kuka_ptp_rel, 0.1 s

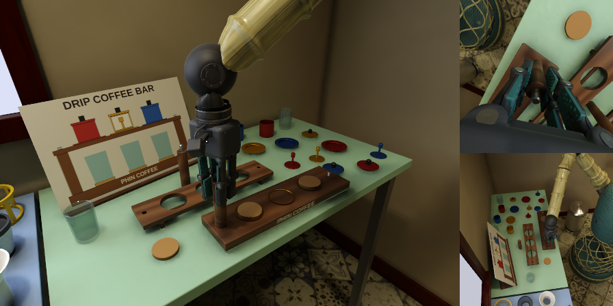R joints 142 2 46 108 144 51 138, 603 129 120, -1 0 -100, 96 27 -1, 24. Torso joints 460. Camera 210 367 433, 74 -50 -45, -58 -82 -3

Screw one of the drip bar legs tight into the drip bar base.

PTP_REL {A1 0.73, A2 -0.70, A3 -1.04, A4 -0.04, A5 2.19, A6 -0.53, A7 4.93}
GRIP(38.9)
